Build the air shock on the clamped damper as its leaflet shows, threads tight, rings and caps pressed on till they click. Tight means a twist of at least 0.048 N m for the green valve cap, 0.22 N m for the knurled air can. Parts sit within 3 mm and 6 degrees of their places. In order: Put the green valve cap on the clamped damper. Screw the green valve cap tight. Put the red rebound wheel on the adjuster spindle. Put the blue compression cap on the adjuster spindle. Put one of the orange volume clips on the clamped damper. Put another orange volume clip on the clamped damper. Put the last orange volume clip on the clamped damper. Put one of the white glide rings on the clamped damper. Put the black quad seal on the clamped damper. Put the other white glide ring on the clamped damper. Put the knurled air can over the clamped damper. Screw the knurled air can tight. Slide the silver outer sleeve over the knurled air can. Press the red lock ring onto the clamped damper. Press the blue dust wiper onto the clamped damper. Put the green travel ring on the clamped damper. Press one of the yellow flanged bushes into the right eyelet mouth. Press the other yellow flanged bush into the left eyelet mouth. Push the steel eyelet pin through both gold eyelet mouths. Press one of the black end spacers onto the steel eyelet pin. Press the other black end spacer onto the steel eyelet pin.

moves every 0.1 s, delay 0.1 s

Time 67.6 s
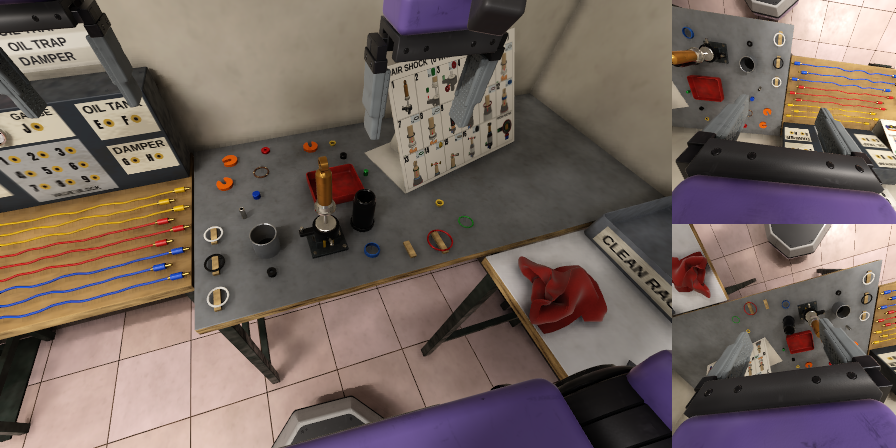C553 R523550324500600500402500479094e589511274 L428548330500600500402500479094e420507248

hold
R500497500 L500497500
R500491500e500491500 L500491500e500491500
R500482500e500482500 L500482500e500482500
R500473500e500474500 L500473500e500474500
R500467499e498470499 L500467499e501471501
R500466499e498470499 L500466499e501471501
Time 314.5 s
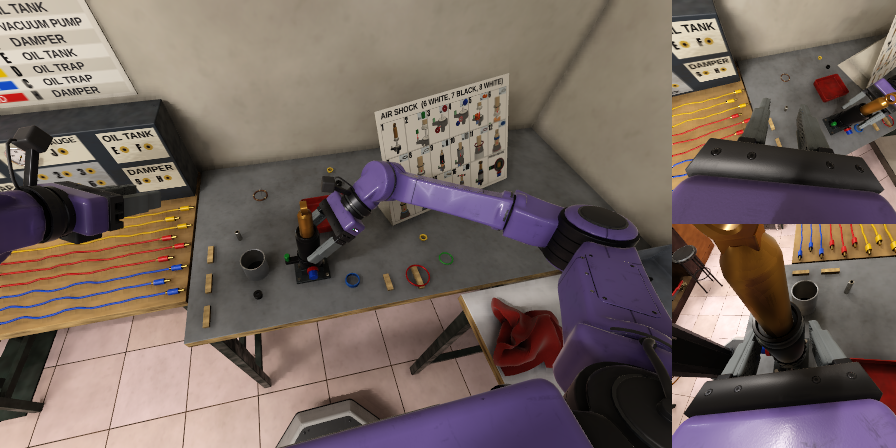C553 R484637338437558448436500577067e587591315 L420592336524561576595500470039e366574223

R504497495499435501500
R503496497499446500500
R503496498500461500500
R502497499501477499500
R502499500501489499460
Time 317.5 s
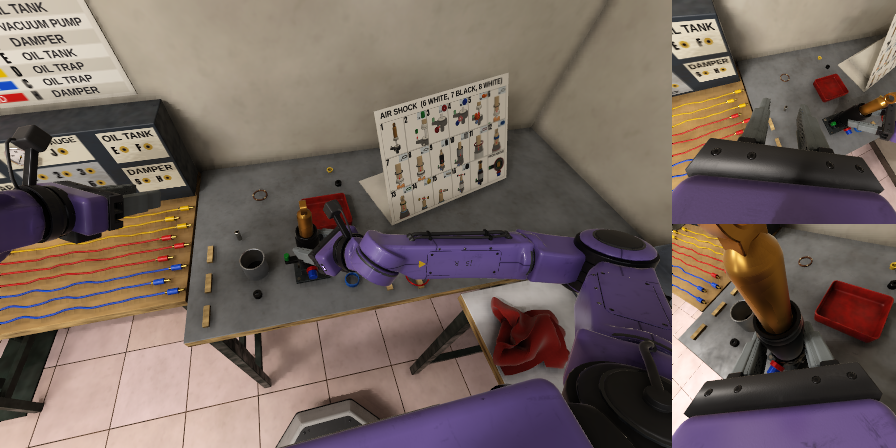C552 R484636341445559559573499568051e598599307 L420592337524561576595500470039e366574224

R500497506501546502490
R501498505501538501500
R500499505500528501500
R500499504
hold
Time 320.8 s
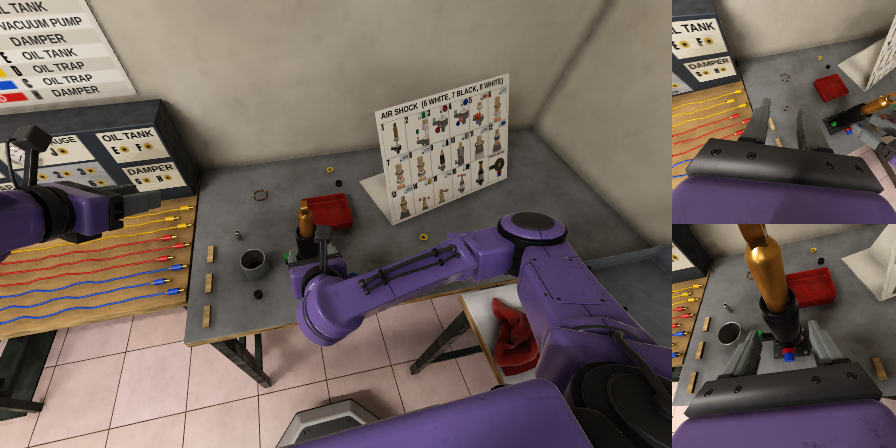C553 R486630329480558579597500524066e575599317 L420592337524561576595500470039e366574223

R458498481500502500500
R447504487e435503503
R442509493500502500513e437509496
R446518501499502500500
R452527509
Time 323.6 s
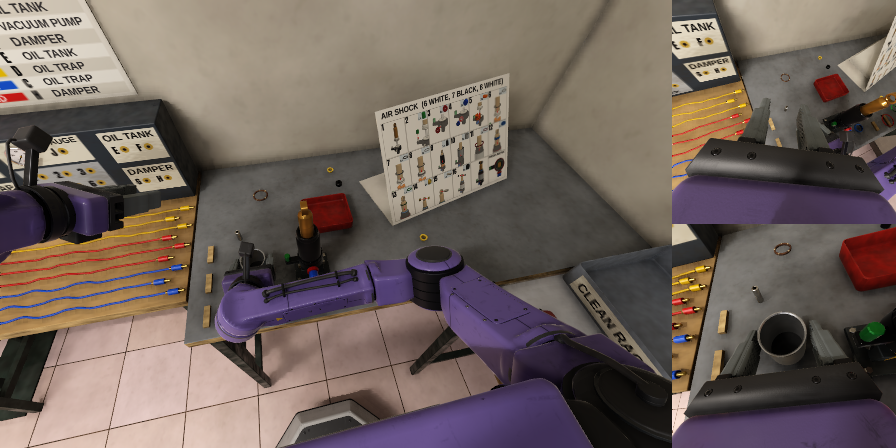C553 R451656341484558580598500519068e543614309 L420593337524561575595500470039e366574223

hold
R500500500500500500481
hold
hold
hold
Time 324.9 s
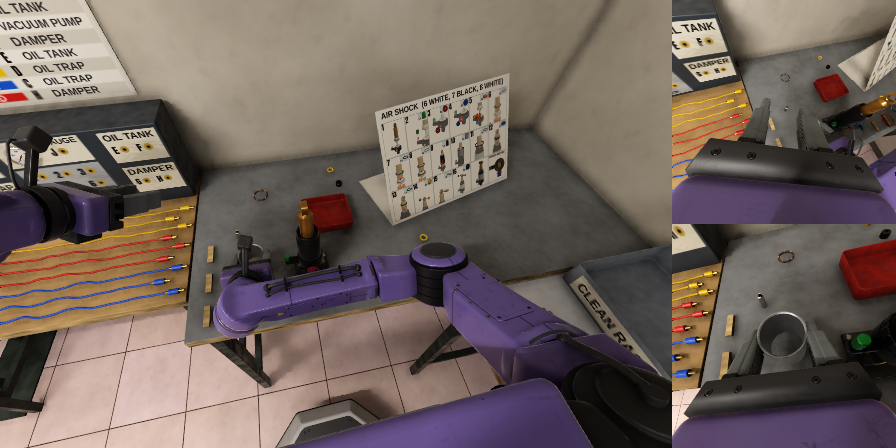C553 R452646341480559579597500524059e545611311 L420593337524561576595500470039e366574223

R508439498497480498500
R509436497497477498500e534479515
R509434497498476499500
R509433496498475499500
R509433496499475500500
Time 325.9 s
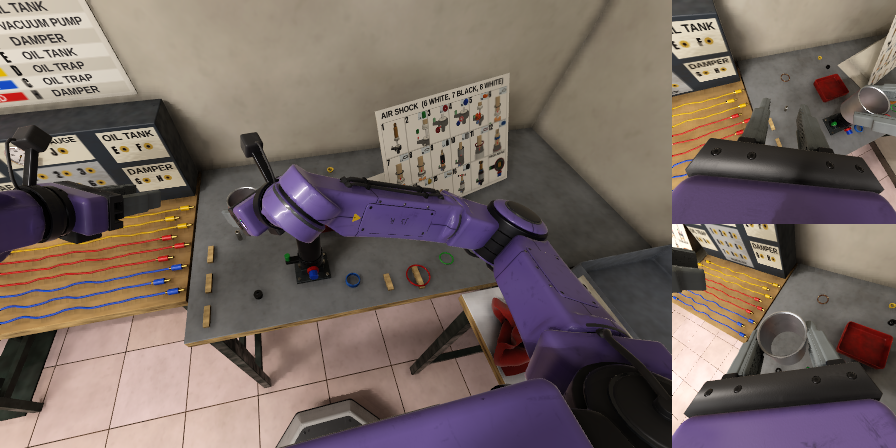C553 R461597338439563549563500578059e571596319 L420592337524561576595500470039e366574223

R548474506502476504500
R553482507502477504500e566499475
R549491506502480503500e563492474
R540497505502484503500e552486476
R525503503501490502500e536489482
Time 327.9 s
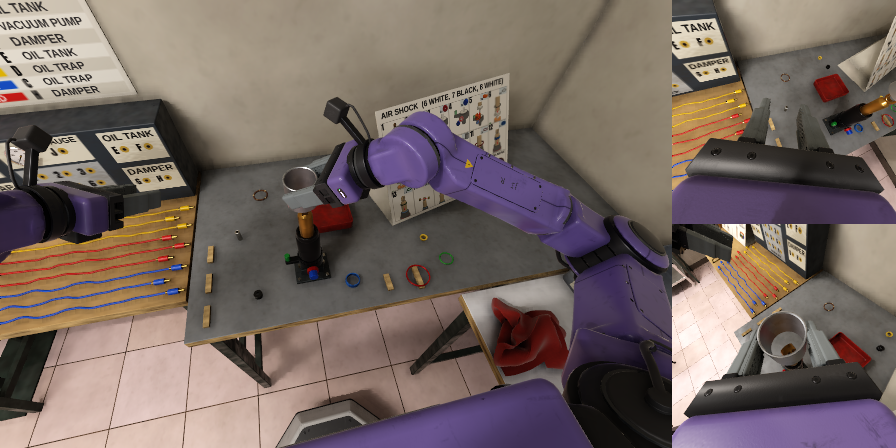C553 R483594341423558527532500595059e602592306 L420592337524561575595500470039e366574223

R501538499
R501546499
R500549500
R500549500
R500545500
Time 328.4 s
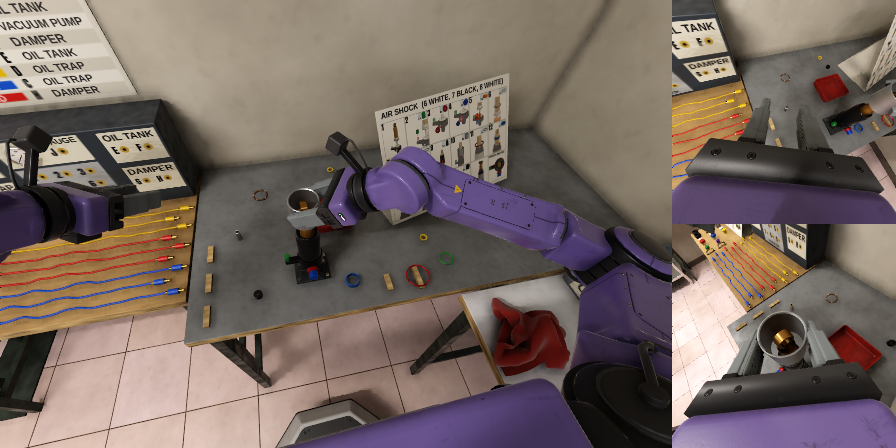C553 R483612341423557527532500595059e604597302 L420592336524561575595500470039e366574223

R501541499e502516490
R501537499
R500535499
R500533500
R500530500
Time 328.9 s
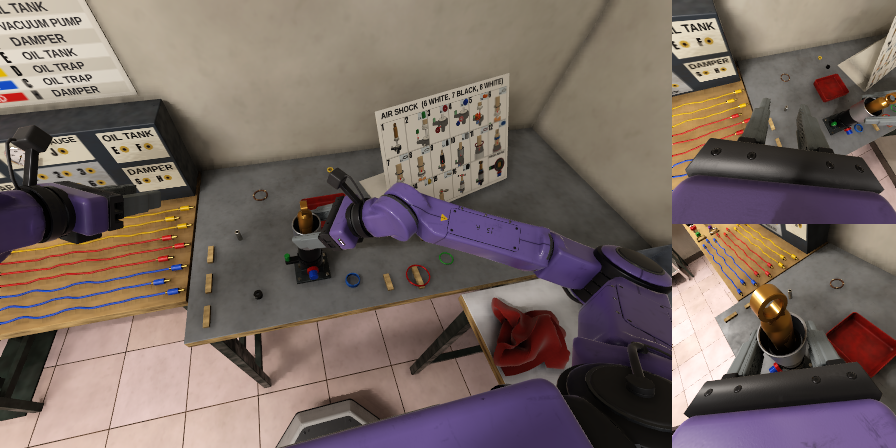C553 R483627341423558527532500595058e605602299 L420592336524561575595500470039e366574223

R500527500
R500521500
R500515500
R501510500
R501506500
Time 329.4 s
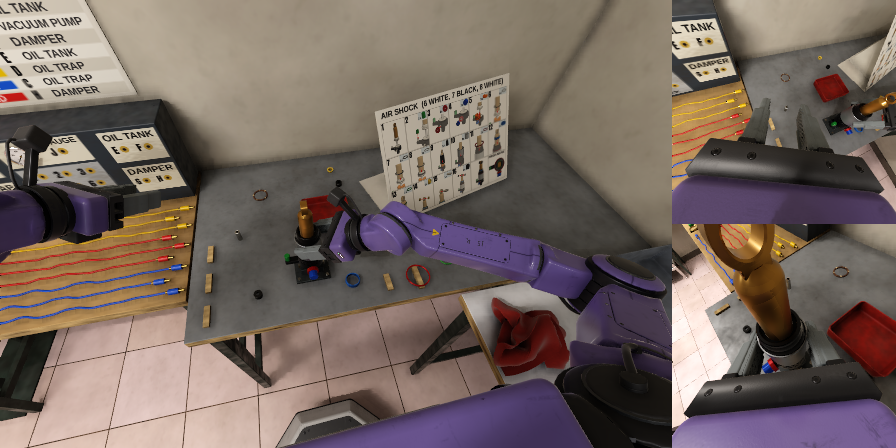C553 R483635341423557527532500595058e605605298 L420592337524561575595500470039e366574223

R500503500
R500501500
hold
hold
R500501500499500500515
R500501500499500500507
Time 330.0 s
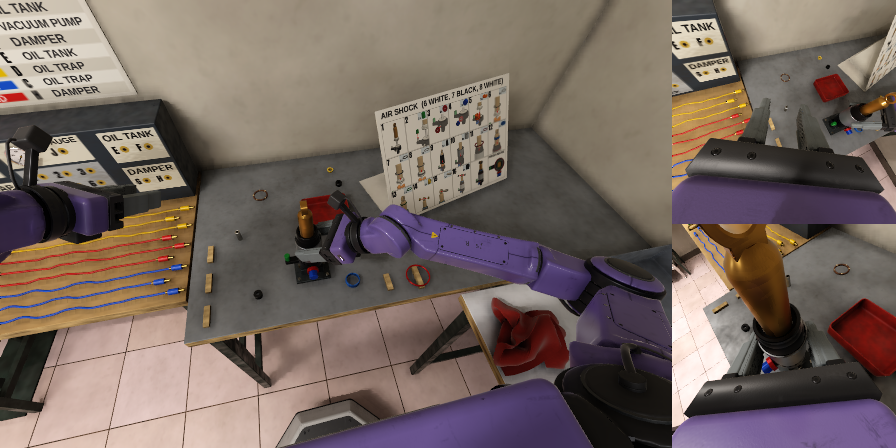C553 R483636341423557527532500595060e605605297 L420592337524561576595500470039e366574223

hold
hold
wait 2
R504497498
R510495496
R521492493
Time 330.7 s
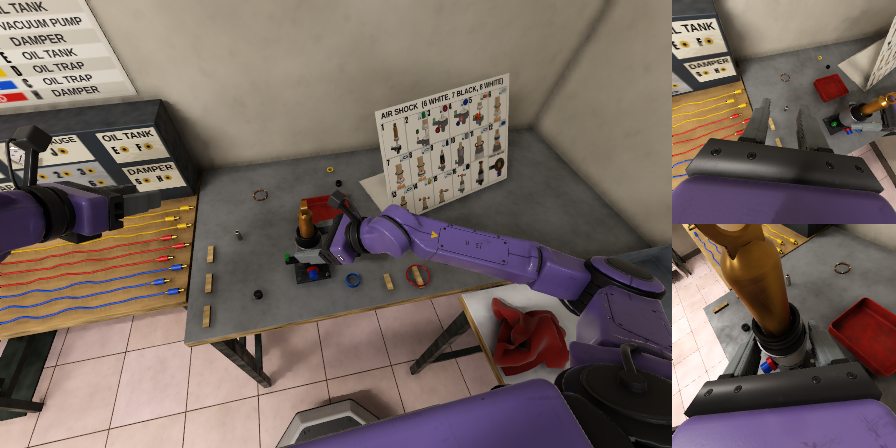C553 R484636340423558526532500595065e606604297 L420592336524561575595500470039e366574223

R532490491
R543493490500500499500e535474473
R552499490500500498500e538468467
R559508492499500497500
R564515495499500497511
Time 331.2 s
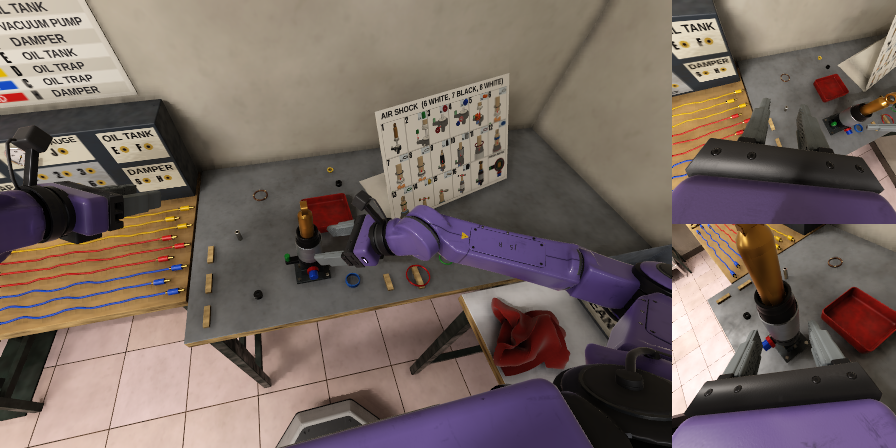C553 R501634337424559526533500595065e619594287 L420592337524561575595500470039e366574223

R567520497498500496500
R569524497498500496500
R570524498498500496500
R570525498499500496500
R567523499499500496500
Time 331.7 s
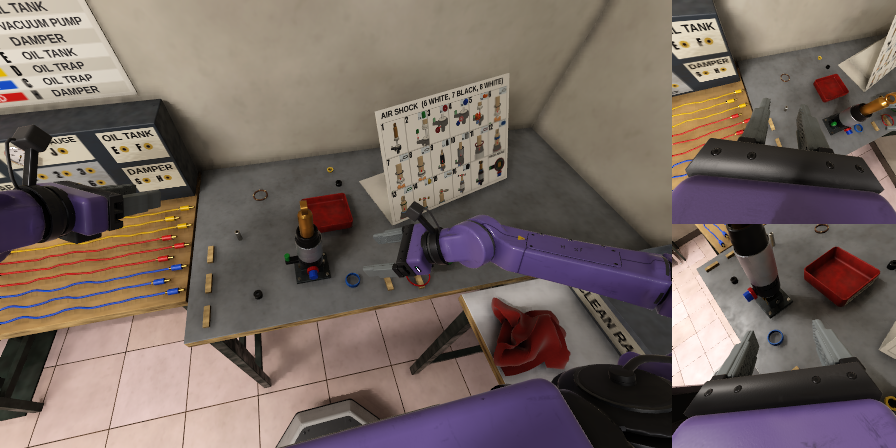C553 R528643335427563525532500595076e628576272 L420592337524561576595500470039e366574223

R562521499499500496500
R549517499499500497500
R536512499
R520507499
hold
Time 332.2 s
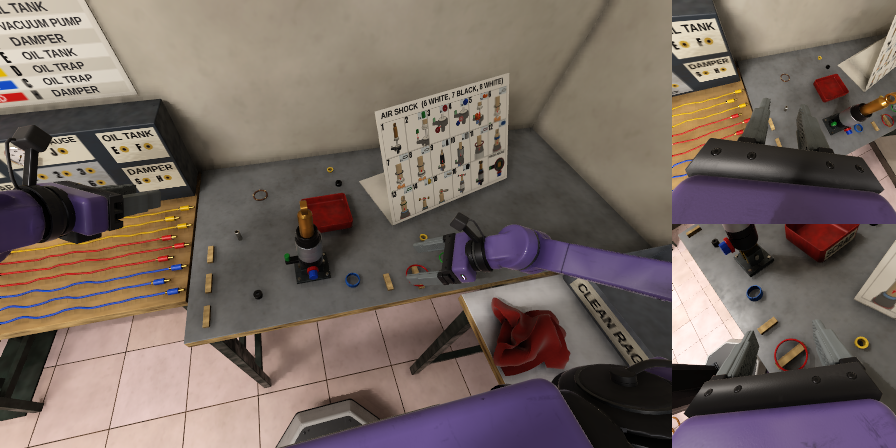C553 R547649335429566524533500595076e630568265 L420592337524561575595500470039e366574223

hold
R501500500
hold
hold
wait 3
R500503499500500499492
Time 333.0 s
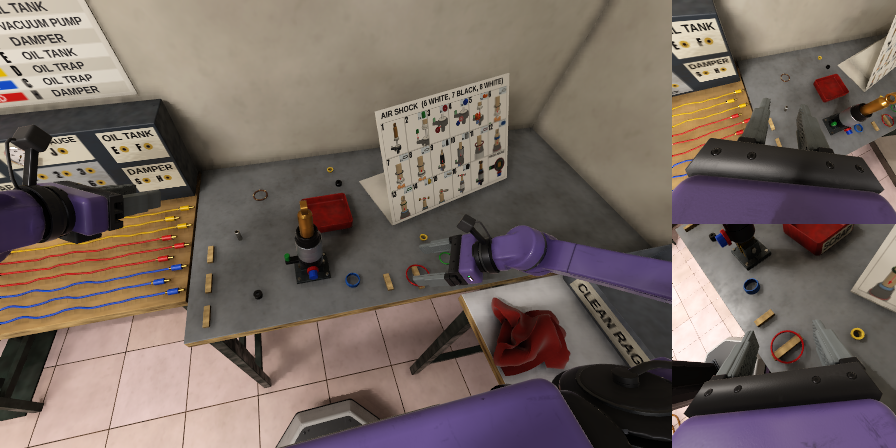C553 R548649335429566524533500595076e630568265 L420592337524561575595500470039e366574223

R500507499
R499512499
R499517499
R499519499500499500500
R500519499
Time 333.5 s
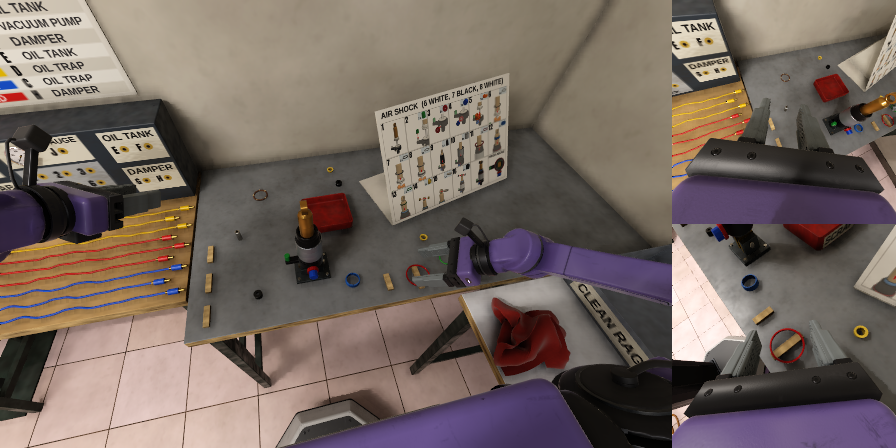C553 R548654334430567524532500595068e630570266 L420592337524561575595500470039e366574223

R500515500
R500510500
R500505500500500499500
hold
hold
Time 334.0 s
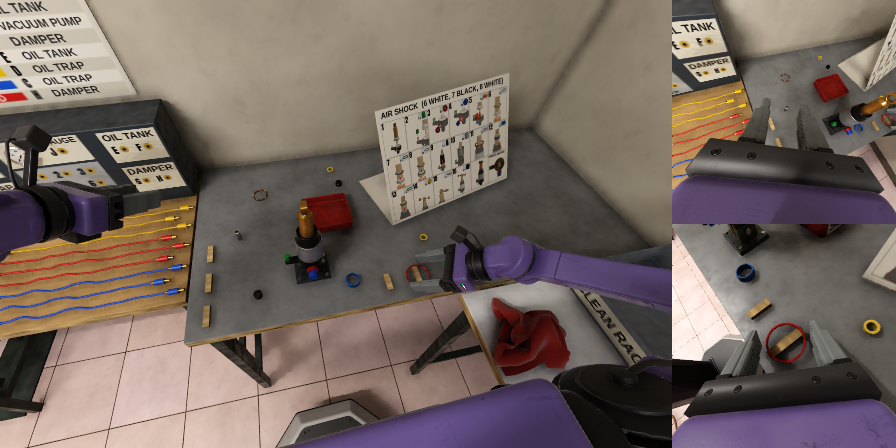C553 R548658334430567524532500595068e630573268 L420592337524561575595500470039e366574223

R500500500500500500482
hold
hold
hold
R500500500500500500493
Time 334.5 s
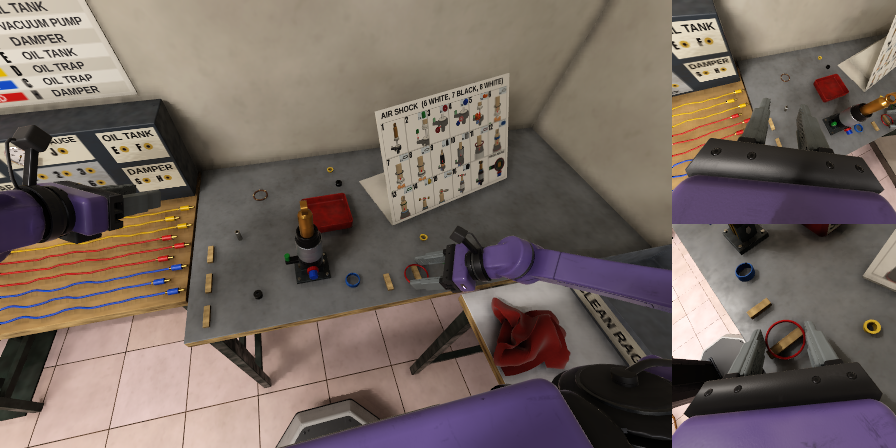C553 R548658334430567524532500595056e630573268 L420592337524561575595500470039e366574223

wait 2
R500496500
R499490500
R496480500e500489497 Le499500500
R490471501500499500500
R481463501499498500500
R471458502499496500500
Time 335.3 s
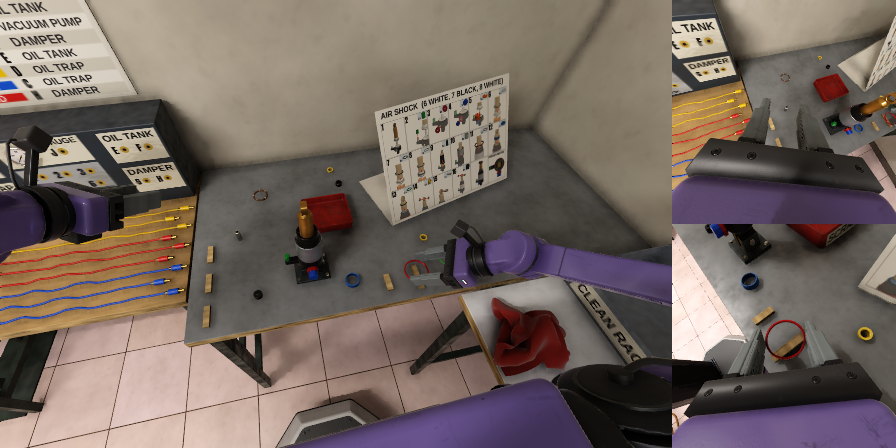C553 R544649335430567523531500595056e630569267 L420593337524561576595500470039e366575223

R464455503500495500500
R459455503500495500500
R456454504500495500500
R456455504500495500500
R455454504500495500500
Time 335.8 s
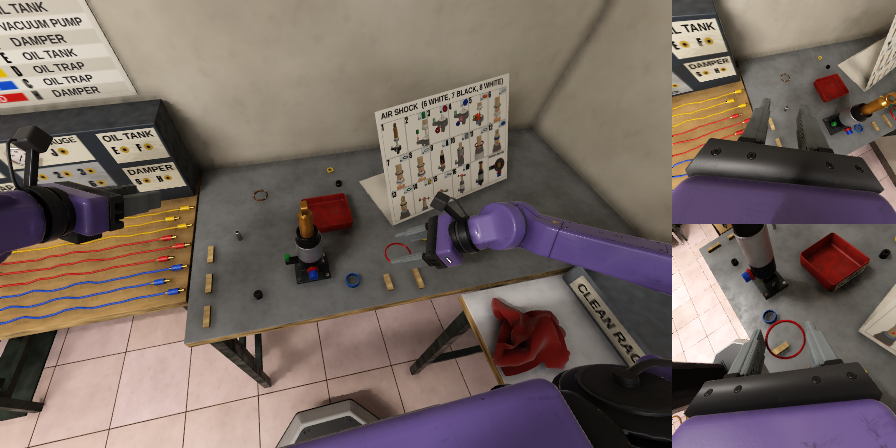C553 R529633336429568518524501597056e629573272 L420593337524561576595500470039e366575223

R455454504501495500500
R455454504501494500500
R455454504500494500500
R455454504500494501500
R455454504500495501500
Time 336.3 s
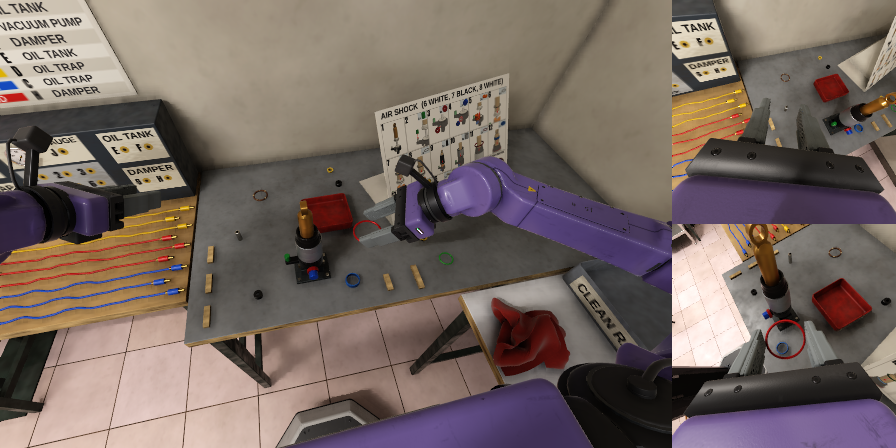C553 R510612338427568511516500599056e622583286 L420593336524561575595500470039e366575223

R455455503501495501500
R455455504501495500500
R454460503500495500500
R455467503500495500500
R459479503500496501500
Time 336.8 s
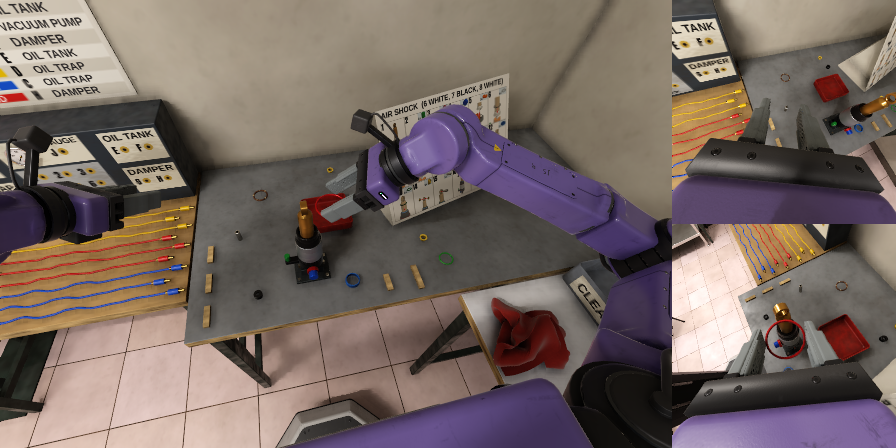C553 R492596339427568506509500600056e607586304 L420593336524561575595500470039e366575223

R467491503501497501500
R478501502
R488506501500499500500
hold
R499503500
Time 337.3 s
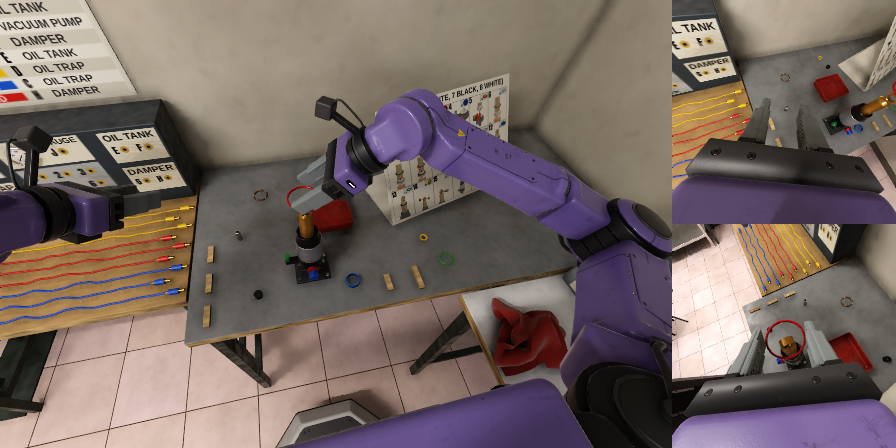C553 R484596340426567505507500600056e599586310 L420593337524561575595500470039e366575223

hold
hold
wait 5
R500502500
R501505500
R501514500
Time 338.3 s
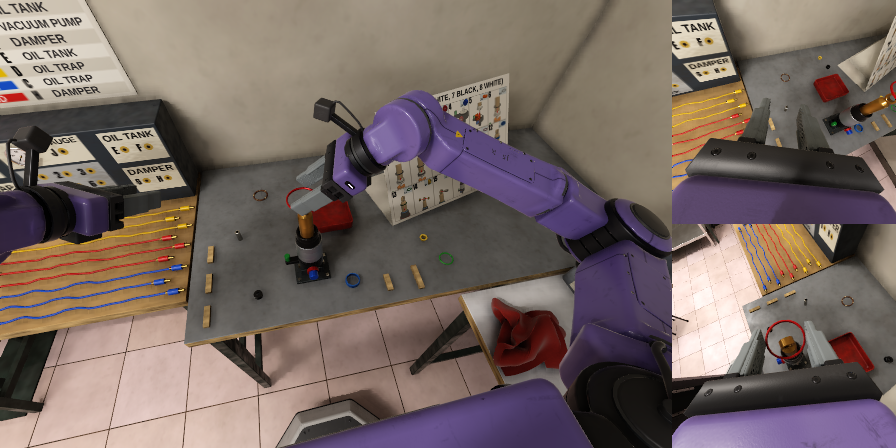C553 R484597340426567505507500600056e599587310 L420593337524561575595500470039e366575223

R501524499
R501536499
R501544500
R501547500
R500545500
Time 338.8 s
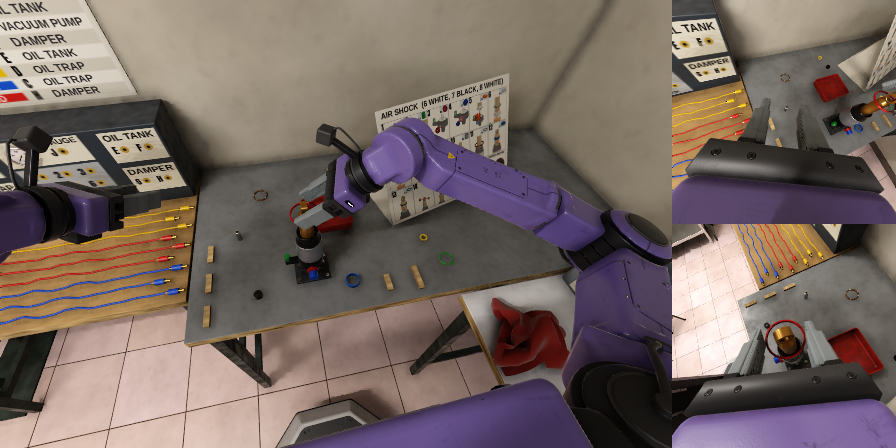C553 R484613340426567504506500600056e601591307 L420593337524561575595500470039e366575223

R500540500
R500534500501500500500
R500527500
R501522500
R501517500
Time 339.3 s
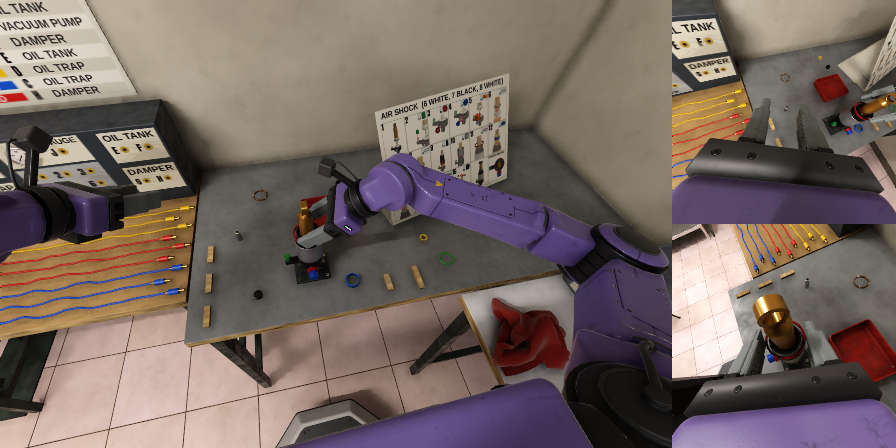C553 R484625340426567505506500600056e602596305 L420593337524561575595500470039e366575223

R500513500e500508497
R500509500
R500506500
hold
hold
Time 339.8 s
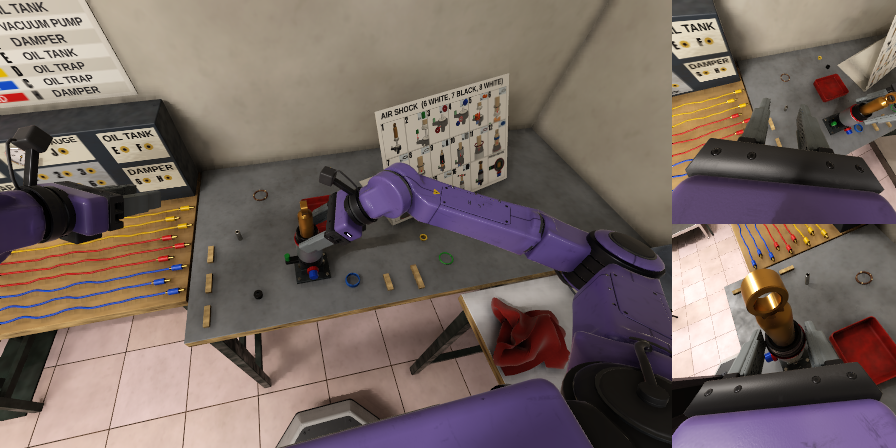C552 R484627340426567505506499600056e602597304 L420592337524561576595500470039e366575224

hold
R500500501500500500500
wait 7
R500500500500500500514
R500500500500500500509
hold
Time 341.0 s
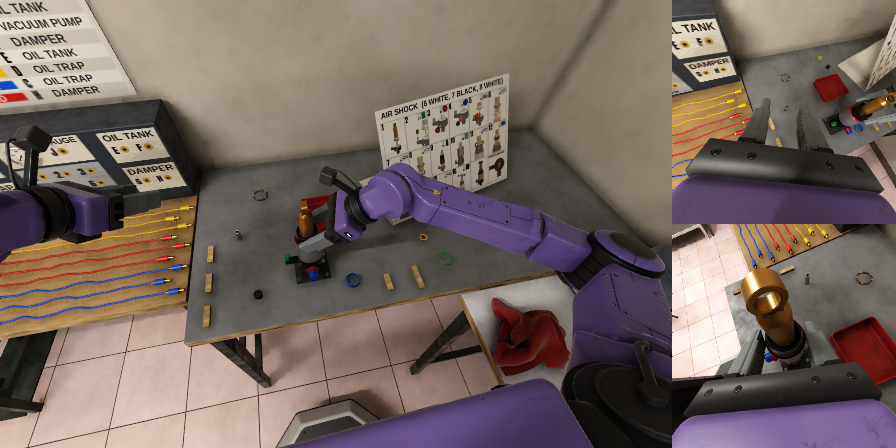C553 R484627340426567505506499600065e602597304 L420592337524561576595500470039e366575223

R500500500
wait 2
R504500500
R509500499499500500500
R519497498
R527494497
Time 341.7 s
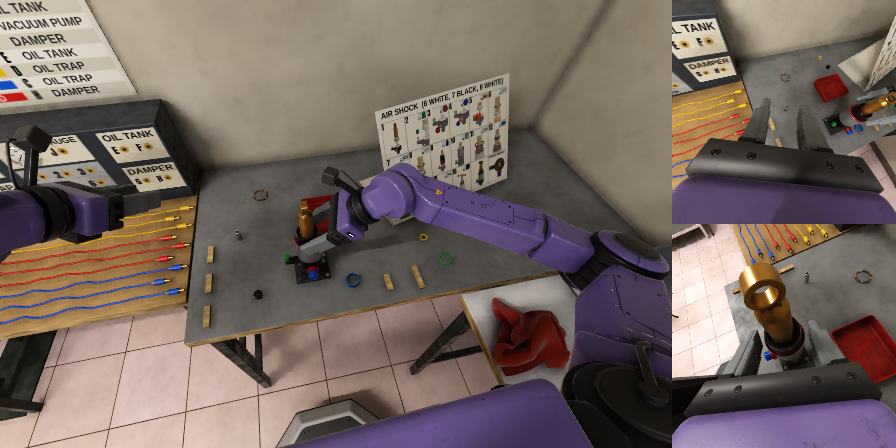C553 R487627340426567505506500600065e604597303 L420593336524561575595500470039e366575223

R532496496
R533503494500500501500
R531517491500500503500
R528530489500500504493
R525540488500500505500
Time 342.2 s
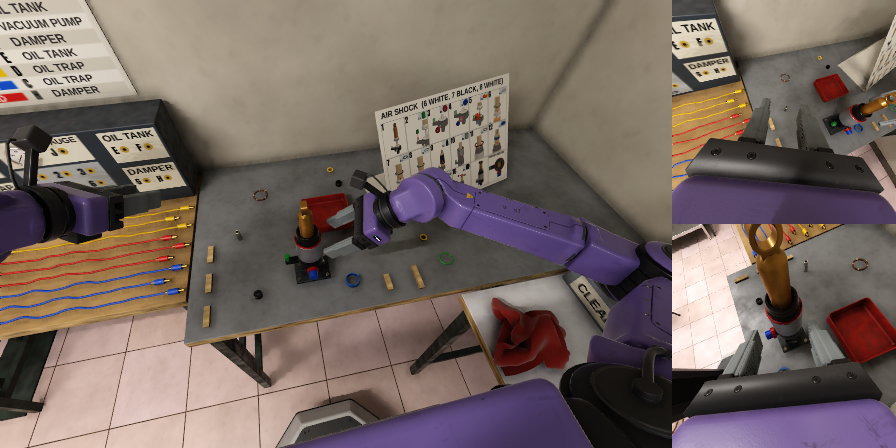C553 R499630337424565505507500600064e614593294 L420592337524561575595500470039e366575223

R523544487500500505500
R521544487500500505500
R519541488500500505500
R515532491
R511523494
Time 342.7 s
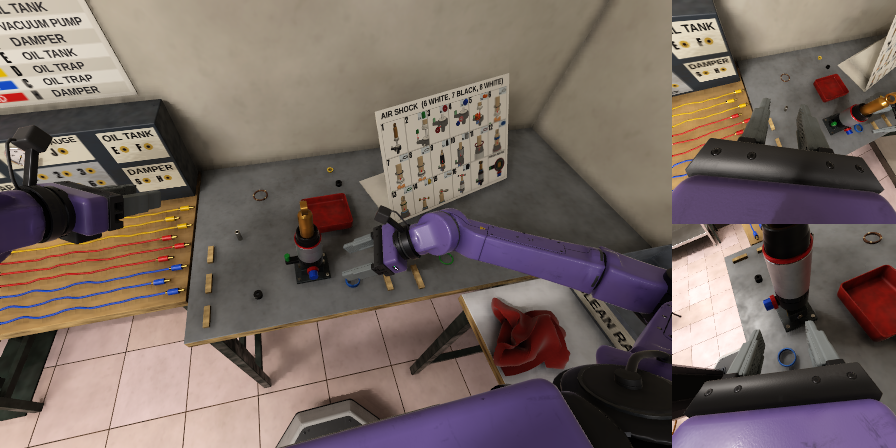C553 R507647332420560505506500600058e620593285 L420592337524561575595500470039e366575223

R506513497500500501500
hold
hold
hold
hold
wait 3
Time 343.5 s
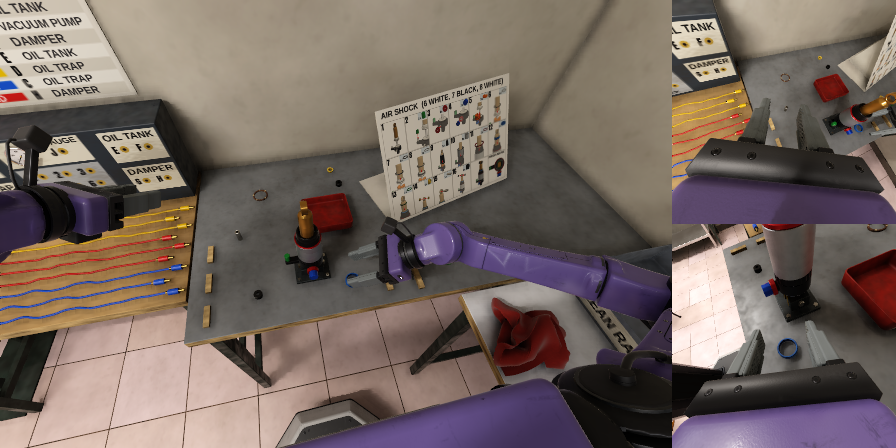C553 R509650332419559505506500600058e620593284 L420592337524561575595500470039e366575223

hold
R500502499500500500488
R499506499
R499512499e498509498
R499517499
R499519499
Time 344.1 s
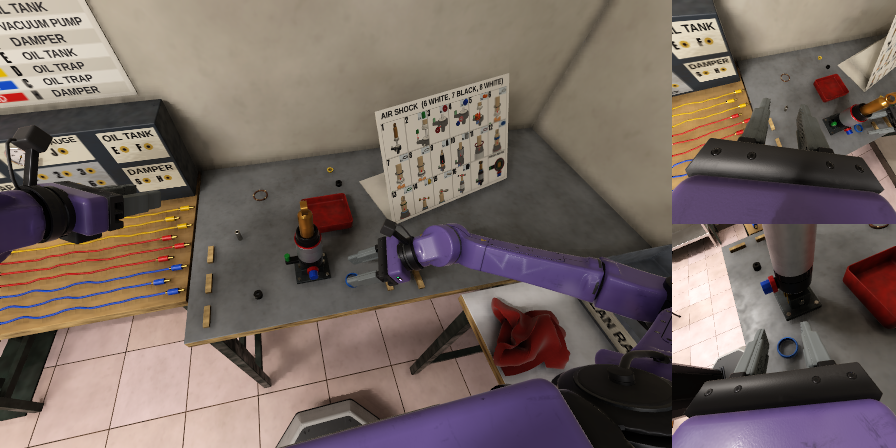C553 R509654331419559505506500600046e620596284 L420593337524561575595500470039e366575223

R499518499
R499514499
R499509499501500500500
R500505500
hold
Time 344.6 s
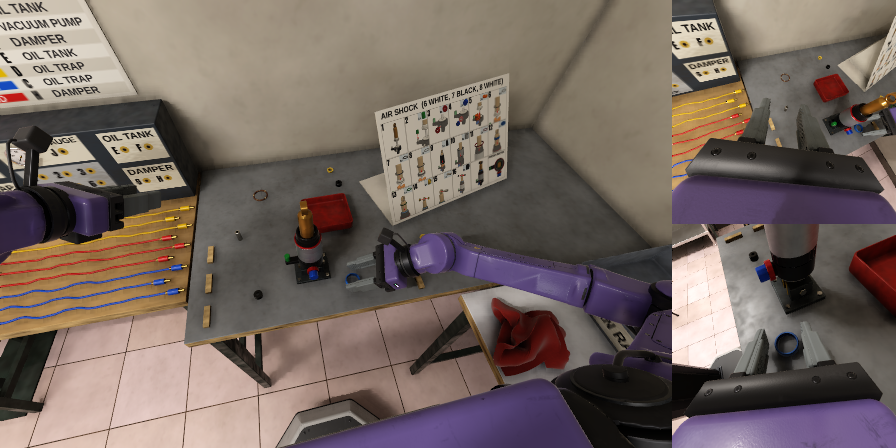C553 R508658331419559505506499600046e619598284 L420593337524561575595500470039e366575223

hold
R500500500500500500481
hold
hold
hold
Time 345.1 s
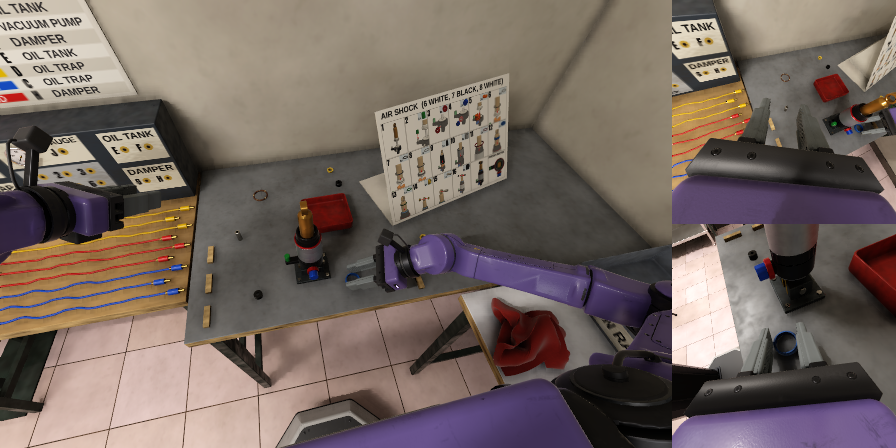C553 R508659331419559505506499600034e618598284 L420593337524561575595500470039e366575223

R500500500
R500500500500500500492
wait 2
R500495500
R500489500
R499476501
R497464501
R493451502
R491442503
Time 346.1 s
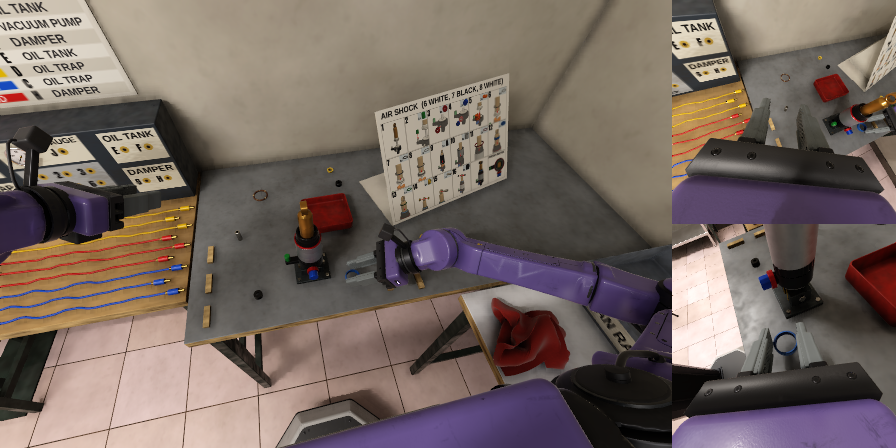C553 R508649331419559506507499600034e620594284 L420593337524561575595500470039e366575223

R488436504
R487433504
R486431505e496491511
R485431504
R485431505
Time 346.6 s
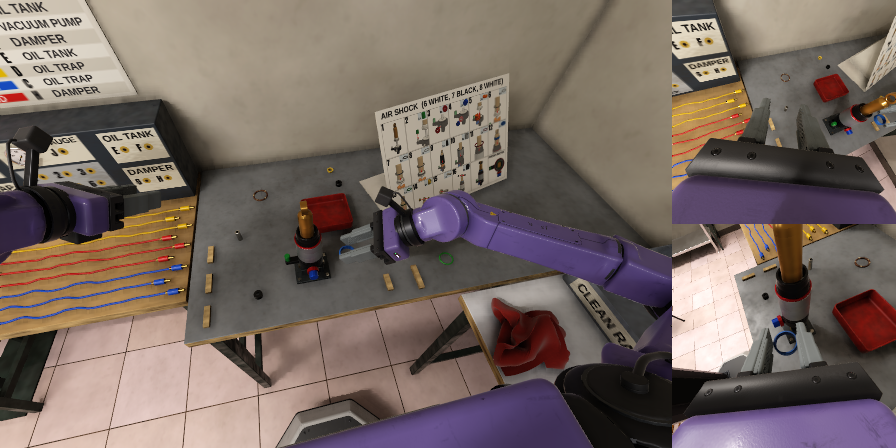C553 R502622333419559506507500600034e619589288 L420593337524561576595500470039e366575223

R485431505
R484433505e487487523
R482438506
R475450508
R468464511
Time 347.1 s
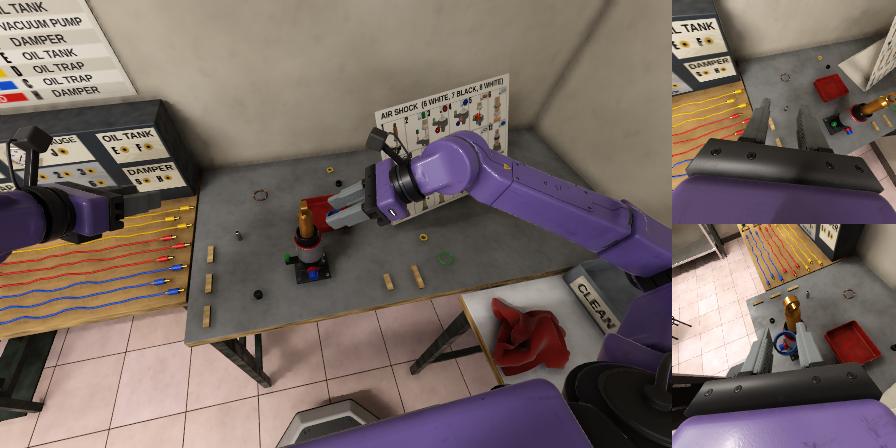C553 R497598335419559506506499600034e613585298 L420593337524561576595500470039e366575223

R465483512
R466497512
R476506508
R486508505
R495507502
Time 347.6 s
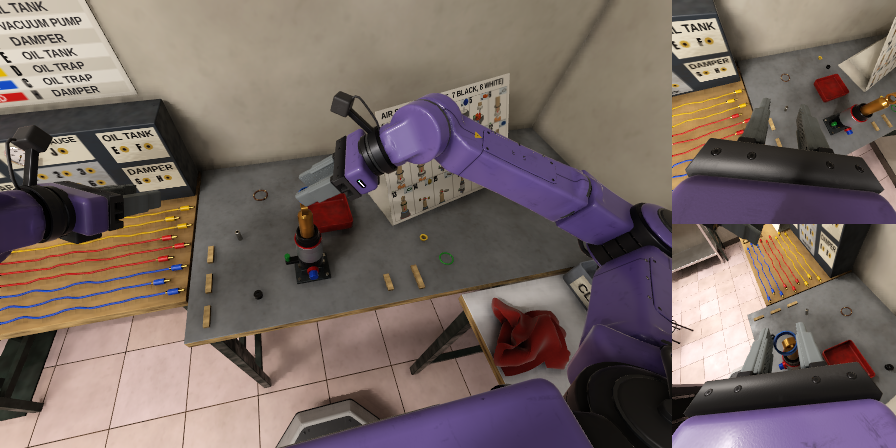C553 R484593339419559505506500600034e603585307 L420593336524561575595500470039e366575223

hold
hold
hold
hold
hold
hold
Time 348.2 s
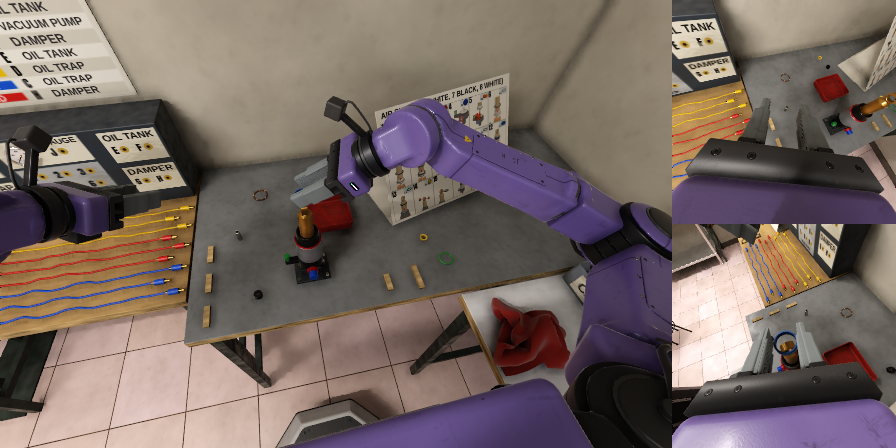C553 R484594340419559506506499600034e603586307 L420592337524561575595500470039e366575223

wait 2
R500501500
R500502500
R500506500
R500510500
R500515500
R500518500
R500521500
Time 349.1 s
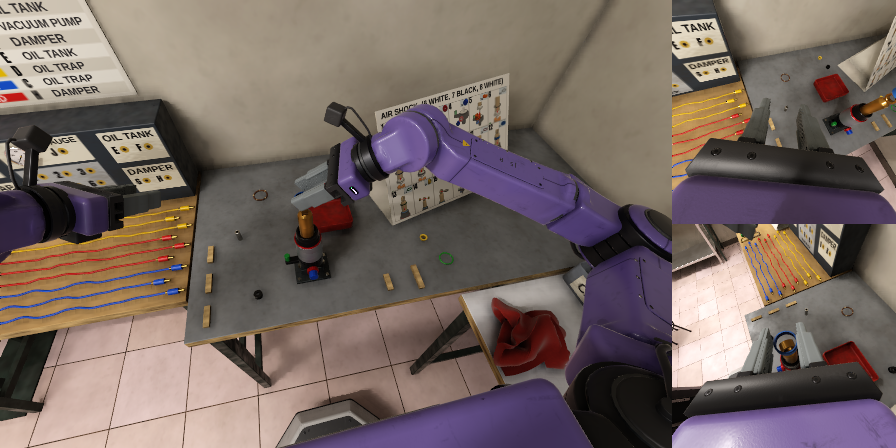C553 R483598340419559506506499600034e603587307 L420592337524561575595500470039e366575223

R500522500
R500525500
R501527500
R501531500
R500532500
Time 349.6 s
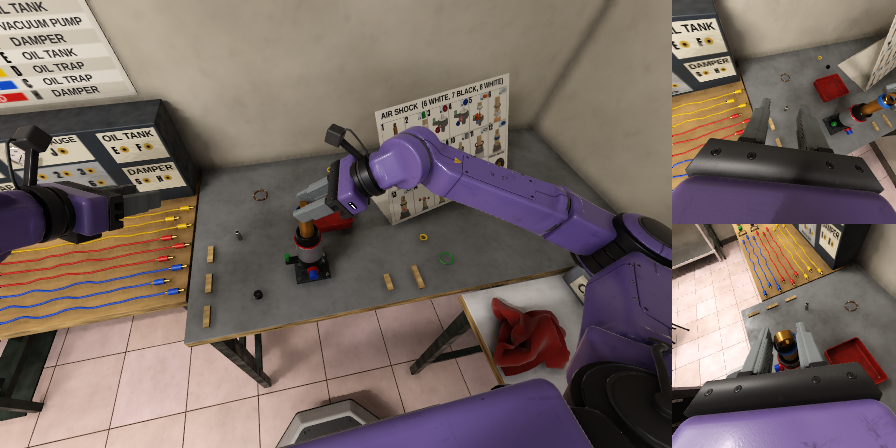C553 R483609340419558505506500600035e604590305 L420592337524561575595500470039e366575223

R501530500
R501525500
R500519500e501510496
R500514500
R500510500
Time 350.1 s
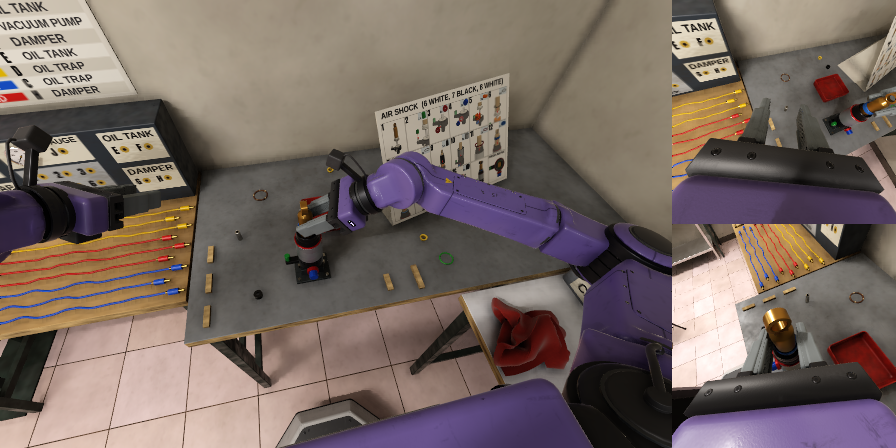C553 R484618340419559505506500600035e605594304 L420592337524561576595500470039e366575223

R500506500
hold
hold
hold
hold
